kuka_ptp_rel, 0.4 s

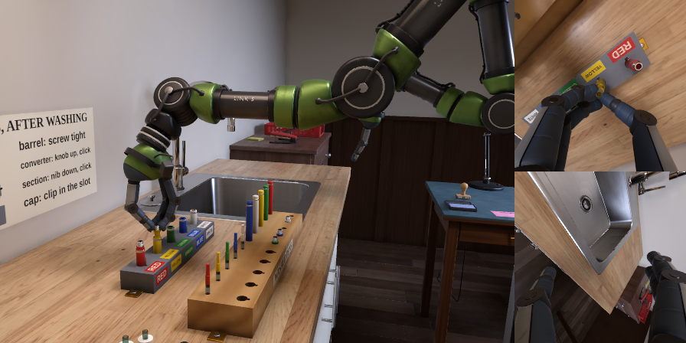R joints 20 -22 137 0 -109 2, 393 -338 201, 67 -27 -70, 64 -26 72, 126, tips 0 -75 146, 12 74 147, -12 74 147. L joints 3 30 60 -30 -68 -128, 674 302 94, -8 -1 -100, 64 77 -6, 0, tips 0 8 145, 12 -11 146, -12 -3 144. Torso joints 830. Base. Camera 260 1032 365, 27 -94 -20, -96 -28 2

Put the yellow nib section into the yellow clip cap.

R: PTP_REL {A1 -0.05, A2 0.05, A3 -0.04, A4 -0.01, A5 -0.02, A6 0.04}
L: PTP_REL {A1 0.01, A2 0.35, A3 -2.01, A4 -0.36, A5 1.42, A6 0.91}
